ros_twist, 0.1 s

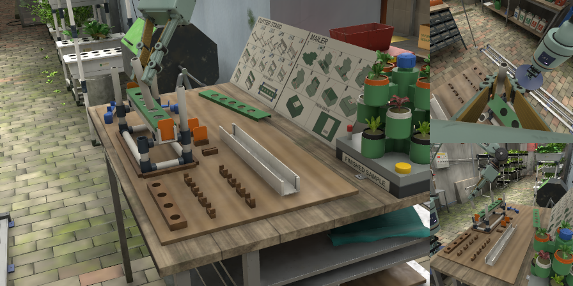R 715 -62 299, -51 -43 -75, -63 78 -2, 20. Base. Camera 476 -1287 628, 29 87 -39, 93 -35 -7

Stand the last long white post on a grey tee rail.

twist: {linear: {x: -0.024, y: 0.072, z: -0.139}, angular: {x: -0.35, y: 0.38, z: 0.32}}
gripper: {position: 0.000}
cmd_vel: {linear: {x: 0.000, y: 0.000}, angular: {z: 0.00}}
